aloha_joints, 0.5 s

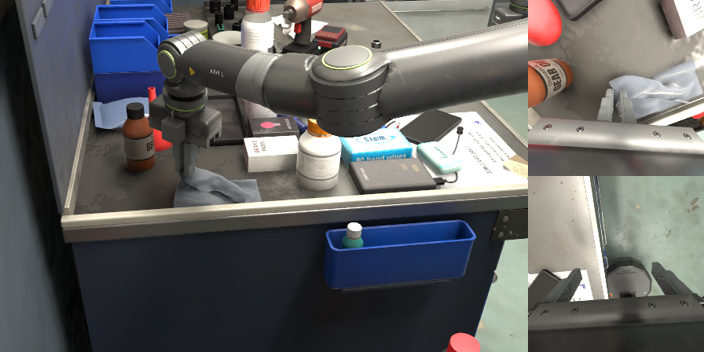R joints 60 -21 57 -5 -115 28, 595 65 992, 0 0 -100, 0 -100 0, 110. L joints 2 78 51 81 -77 -74, 348 781 940, 11 4 -99, -58 -81 -10, 8. Torso joints 761. Camera -533 794 1496, 82 -14 -55, -15 -99 3
[0.031, 1.354, 0.891, 1.417, -1.339, -1.288, 0.07, 1.052, -0.364, 1.001, -0.081, -2.002, 0.492, 1.00, 0.761]

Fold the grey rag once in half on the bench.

[-0.001, 1.365, 0.910, 1.438, -1.320, -1.236, 0.06, 1.052, -0.365, 1.003, -0.082, -2.003, 0.491, 1.00, 0.761]
